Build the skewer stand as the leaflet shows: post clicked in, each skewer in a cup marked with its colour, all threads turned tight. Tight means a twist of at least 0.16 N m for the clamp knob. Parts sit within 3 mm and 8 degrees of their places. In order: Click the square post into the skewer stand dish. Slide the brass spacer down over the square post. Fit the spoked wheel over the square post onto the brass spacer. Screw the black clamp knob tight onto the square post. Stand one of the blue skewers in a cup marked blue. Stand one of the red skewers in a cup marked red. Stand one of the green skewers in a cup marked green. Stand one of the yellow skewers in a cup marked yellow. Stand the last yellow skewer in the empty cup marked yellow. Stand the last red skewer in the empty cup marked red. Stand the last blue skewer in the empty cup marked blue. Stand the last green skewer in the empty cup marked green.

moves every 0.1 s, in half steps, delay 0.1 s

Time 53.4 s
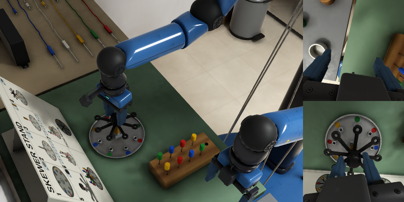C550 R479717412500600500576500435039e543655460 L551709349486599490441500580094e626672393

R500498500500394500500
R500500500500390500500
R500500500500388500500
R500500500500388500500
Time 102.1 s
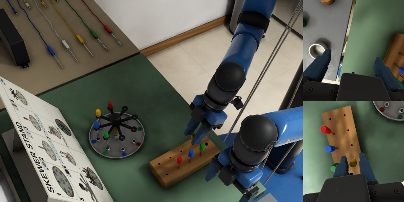C550 R535719396468593481450500587026e585677480 L551709349486599490441500580094e626672393

hold
hold
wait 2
R500480502
R500458502
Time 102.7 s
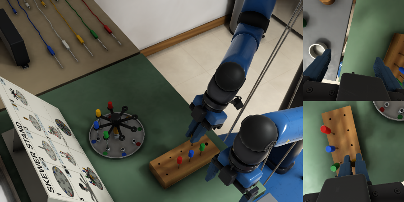C550 R535719396468593481450500587012e585677480 L551709349486599490441500580094e626672393

R500446500
R496446502
R475454513
R450466527
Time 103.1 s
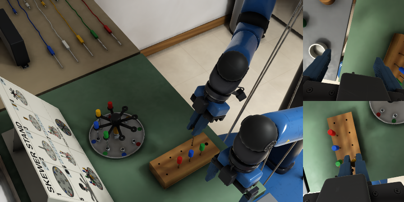C550 R535708397468593481450500586012e584677478 L551709349486599490441500580094e626672393

R428476541500502500500
R411480551
R403484554500502500500
R403484556500504500500
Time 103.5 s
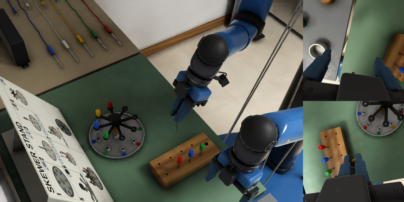C550 R520702405468593481450500587012e580676478 L551709349486599490441500580094e626672393

R405484556
R407482553500502502500
R409484551500504502500
R416490546
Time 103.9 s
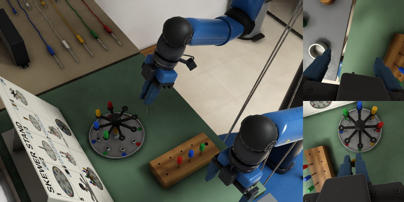C550 R498699417468593481452501588012e572675478 L551709349486599490441500580094e626672393

R439502534
R466510521
R487508509
R496502502
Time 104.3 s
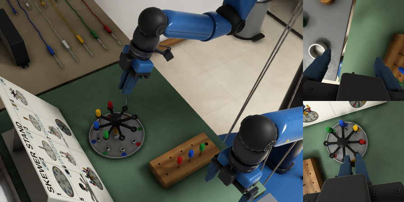C550 R484699424467593482453501588012e565673478 L551709349487599490441500580094e626672393

hold
hold
R498508498
R496518498
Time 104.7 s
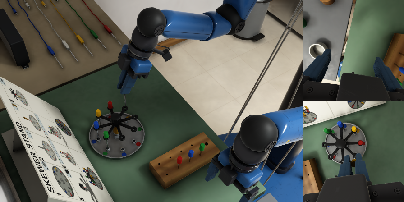C550 R484700425467593482453500588012e565673478 L551709349486599490441500580094e626672393

R498526500500502500500
R500534500
R502546500
R502554500
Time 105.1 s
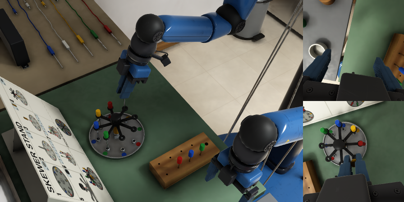C550 R483705424467593482454500589012e566673478 L551709349487599490441500580094e626672393

R502548500
R502538500
R500528500
R500520500
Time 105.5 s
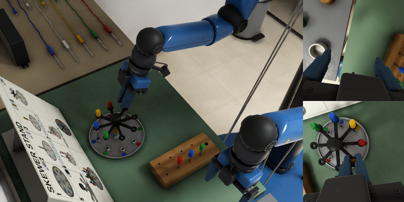C550 R483717424467593482454500589012e568674480 L551709349486599490441500580094e626672393

hold
R502502502
hold
hold
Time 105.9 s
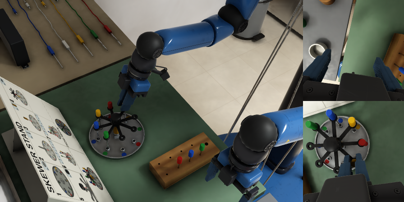C550 R483719424467593482454500589012e568674480 L551709349486599490441500580094e626672393

R500500500500500500514
hold
hold
hold
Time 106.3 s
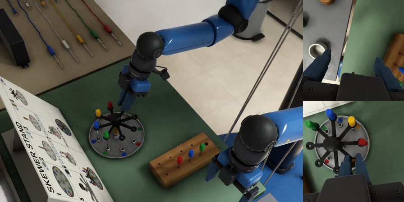C550 R483719424467593482454500589012e568674480 L551709349486599490441500580094e626672393

hold
hold
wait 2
R500484500 L512500483
R502470498 L523500468
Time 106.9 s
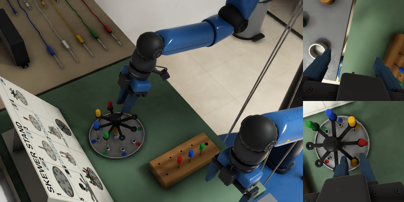C550 R483719424467593482454500589026e568674480 L551709349486599490441500580094e626672393

R511466487500498500500 L527502463500500502500
R524472474 L523502466
R539480452 L514500479
R556492434500498500500 L505498493
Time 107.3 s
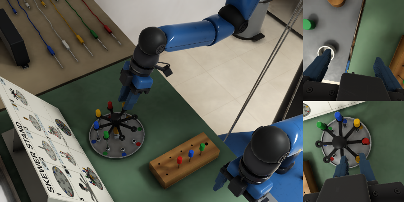C550 R486712422467593482453500588026e568674479 L556710342486598490441499580094e628672391

R563496423
R565498423500498500500
R567498421
R567498421500498498500
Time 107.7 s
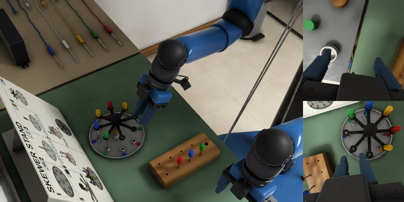C550 R501711404467593482452500588026e572673472 L556710341486598490441500580094e628672391

R565498423
R565498423500498500500
R561498428500496500500
R554498434
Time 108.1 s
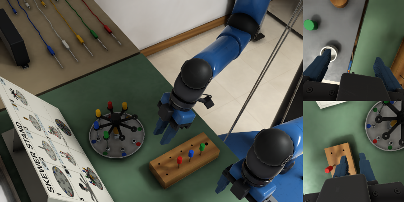C550 R514711389467593482451500587026e574672466 L556710341486598490441500580094e628672391

R541500452
R527502469
R513502487
hold
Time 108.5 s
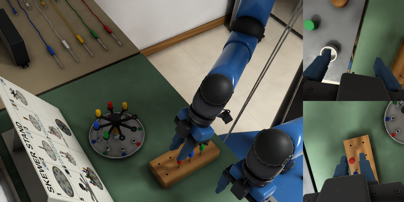C550 R524711377468593482450500587026e575670460 L556710341486598490441500580094e628672391

hold
hold
R500500500
R500508500
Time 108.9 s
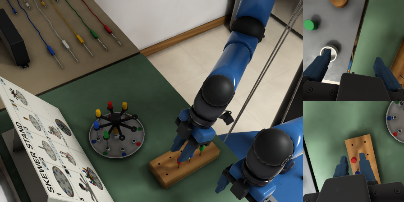C550 R524711377468593481450500587026e575670460 L556710341486598490441500580094e628672391

R500524500
R500534502
R500534502
R500524502
